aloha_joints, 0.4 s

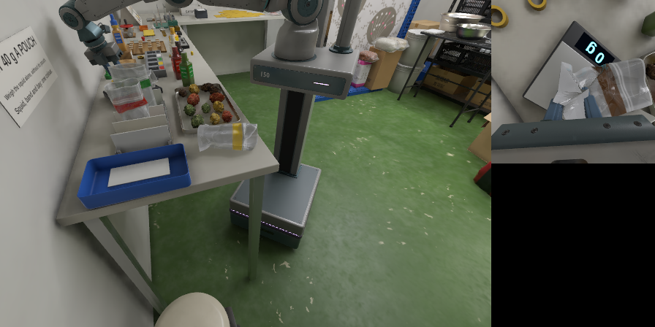R joints 55 77 -26 35 14 82 -92, 336 -615 906, -27 9 -96, -39 90 19, 29. Torso joints 602. Base. Camera 938 211 1236, -68 -31 -66, -42 91 0
[0.955, 1.351, -0.460, 0.613, 0.246, 1.424, -1.600, 0.26, 0.602, 0.000, 0.000, 0.000]

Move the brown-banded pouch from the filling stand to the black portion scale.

[0.960, 1.379, -0.453, 0.587, 0.248, 1.427, -1.593, 0.54, 0.602, 0.000, 0.000, 0.000]
